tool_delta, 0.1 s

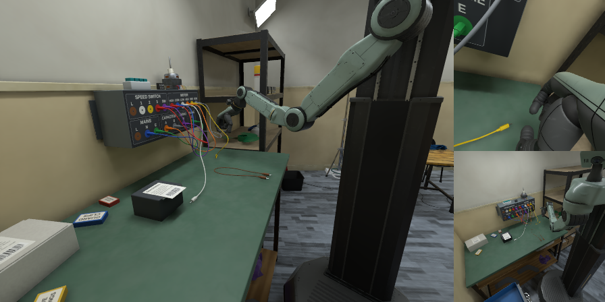R -31 232 1162, -13 98 -11, -65 0 76, 13, tips 22 34 129, 23 79 131, 8 53 89, -13 48 80. Base. Camera 1173, -1 28 96, 100 3 0

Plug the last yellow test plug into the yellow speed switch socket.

R476509538505496475499t500501500i500500500m500500500r500501499 B500500500
